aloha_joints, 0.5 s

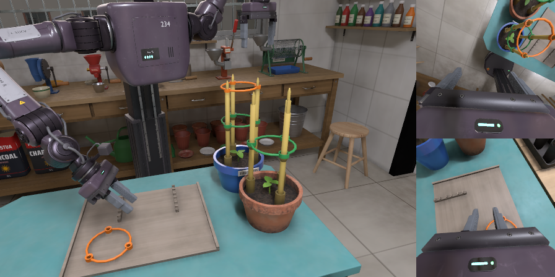R joints 89 79 -125 107 -21 12 -122, 459 -272 889, 35 54 -76, 84 -55 0, 33. L joints 1 139 28 124 -75 54 145, 353 267 1240, 0 0 -100, 0 -100 0, 110. Torso joints 788. Base. Camera 1044 -395 1324, -76 49 -42, 56 83 -4
[0.023, 2.425, 0.488, 2.171, -1.302, 0.940, 2.525, 1.00, 1.552, 1.384, -2.190, 1.868, -0.361, 0.206, -2.129, 0.30, 0.788, 0.000, 0.000, 0.000]

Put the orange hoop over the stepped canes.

[0.021, 2.426, 0.488, 2.170, -1.301, 0.939, 2.525, 1.00, 1.465, 1.504, -2.235, 1.800, -0.301, 0.316, -2.292, 0.30, 0.788, 0.000, 0.000, 0.000]
